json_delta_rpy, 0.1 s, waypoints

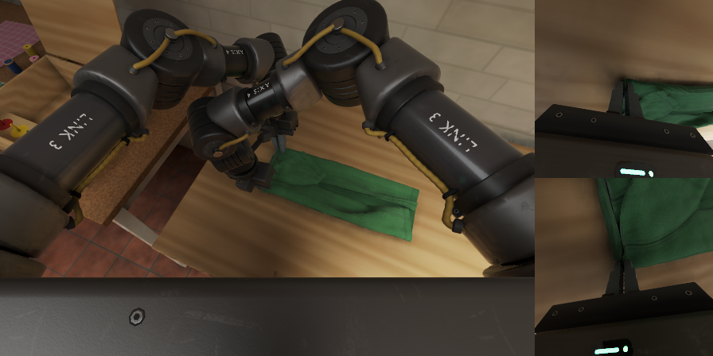R 436 15 17, 13 -27 -95, -38 -90 21, 4. L 563 -39 17, -18 -17 -97, -38 -90 23, 6. Base. Head 0 60. Camera 115 0 617, 50 0 -87, 0 -100 0

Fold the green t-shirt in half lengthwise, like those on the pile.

{"right": {"position": {"x": 0.6, "y": 1.1, "z": -1.9}, "rotation": {"roll": 0.8, "pitch": 0.0, "yaw": 0.1}, "grip": 0.03}, "left": {"position": {"x": 1.4, "y": 1.2, "z": -2.6}, "rotation": {"roll": 0.4, "pitch": -0.2, "yaw": -0.1}, "grip": 0.03}, "base": {"forward": 0.1, "left": 0.0, "turn_left": 0.0}, "head": {"pan": -0.2, "tilt": -0.1}}
